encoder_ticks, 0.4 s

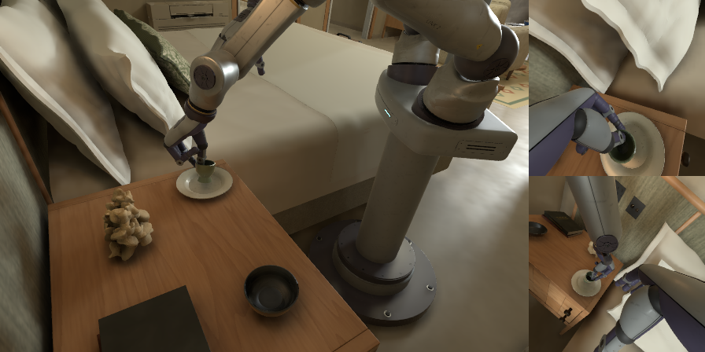R joints -38 52 94 -51 14 38, 547 158 235, 0 0 -100, 73 68 0, 106, tips 16 -12 136, 28 115 137, 6 116 138, -18 116 134. L joints 10 55 84 -35 17 18, 629 324 61, -23 -8 -97, -97 2 23, 0, tips 16 -45 136, 23 -58 137, 5 -35 84, -11 -28 71. Camera 418 939 487, 6 -81 -58, -99 -10 4
1617,2635,3122,1472,2206,2478,106,16,-12,136,28,115,137,6,116,138,-18,116,134,2164,2674,3008,1653,2246,2250,0,16,-45,136,23,-58,137,5,-35,84,-11,-28,71

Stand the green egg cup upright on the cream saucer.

1617,2635,3122,1474,2206,2476,106,16,-12,136,28,115,137,6,116,138,-18,116,134,2163,2687,2999,1644,2242,2256,0,17,-55,133,22,-48,133,5,-33,80,-11,-28,71
